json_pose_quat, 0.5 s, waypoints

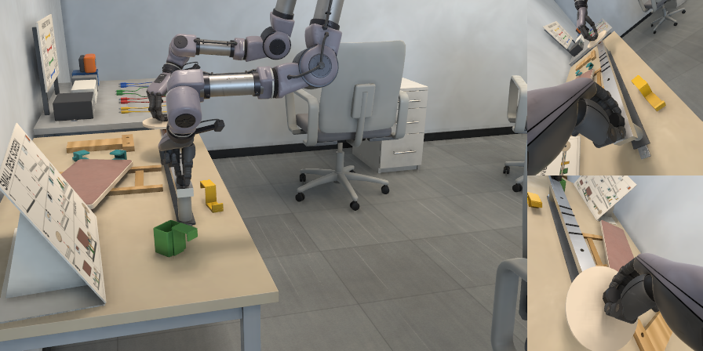R 484 -262 894, -2 1 -100, 73 69 -1, 25, tips 15 27 124, 22 68 126, 5 67 125, -12 41 57, -27 39 52. L 437 277 865, 0 1 -100, -19 98 1, 24, tips 15 -28 124, 22 -65 125, 5 -68 125, -12 -41 57, -27 -39 53. Base. Camera 452 1587 1336, -15 -93 -34, -99 16 -1
{"right": {"position": [0.484, -0.262, 0.894], "rotation": [0.012, -0.395, -0.919, 0.001], "gripper": 0.025, "thumb": [0.015, 0.027, 0.124], "index": [0.022, 0.068, 0.126], "middle": [0.005, 0.067, 0.125], "ring": [-0.012, 0.041, 0.057], "little": [-0.027, 0.039, 0.052]}, "left": {"position": [0.437, 0.277, 0.865], "rotation": [0.000, -0.096, 0.995, 0.003], "gripper": 0.024, "thumb": [0.015, -0.028, 0.124], "index": [0.022, -0.065, 0.125], "middle": [0.005, -0.068, 0.125], "ring": [-0.012, -0.041, 0.057], "little": [-0.027, -0.039, 0.053]}, "base": [0.000, 0.000, 0.000]}

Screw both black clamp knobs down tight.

{"right": {"position": [0.484, -0.263, 0.894], "rotation": [0.006, -0.781, -0.624, -0.004], "gripper": 0.011, "thumb": [0.017, 0.050, 0.117], "index": [0.021, 0.053, 0.121], "middle": [0.005, 0.056, 0.120], "ring": [-0.012, 0.042, 0.056], "little": [-0.027, 0.039, 0.051]}, "left": {"position": [0.440, 0.280, 0.866], "rotation": [-0.004, 0.444, 0.896, 0.002], "gripper": 0.009, "thumb": [0.017, -0.052, 0.115], "index": [0.021, -0.054, 0.121], "middle": [0.005, -0.055, 0.120], "ring": [-0.012, -0.042, 0.056], "little": [-0.027, -0.039, 0.052]}}
